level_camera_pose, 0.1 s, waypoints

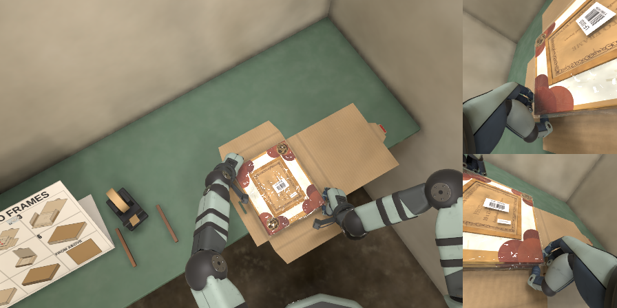R 192 1313 326, -30 95 3, 12 0 99, 6, tips 13 26 90, 15 50 90, 5 38 53, -8 36 46. L -74 1309 434, -11 99 5, -42 0 -91, 8, tips 13 -24 91, 15 -52 92, 6 -38 53, -8 -35 47. Base. Camera 2099, -6 93 35, 100 6 0
R548828331470595503512500599006t500500500i500500500m500500500r500500500 L481827359489599505458500409008t500500500i500500500m500500500r500500500 B500500500

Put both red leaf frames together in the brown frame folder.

R547830332469595503511500599000t504512494i501492496 L483829358490599505457500410000t503491495i502510494
